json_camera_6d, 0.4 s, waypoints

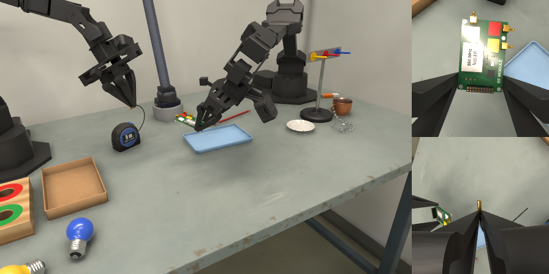R -162 -77 672, 47 84 28, -85 33 41, 2. L -5 -30 694, -49 68 54, 36 -41 84, 44. Camera 394, -4 -89 -45
{"right": {"position": [-0.162, -0.077, 0.672], "rotation": [-0.250, 0.433, -0.866, -0.848, 0.334, 0.412], "gripper": 0.002}, "left": {"position": [-0.005, -0.030, 0.694], "rotation": [-0.794, -0.606, 0.043, 0.358, -0.410, 0.839], "gripper": 0.044}}

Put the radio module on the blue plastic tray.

{"right": {"position": [-0.162, -0.077, 0.672], "rotation": [-0.251, 0.433, -0.866, -0.848, 0.333, 0.413], "gripper": 0.000}, "left": {"position": [-0.042, -0.036, 0.692], "rotation": [-0.788, -0.600, -0.138, 0.220, -0.484, 0.847], "gripper": 0.034}}
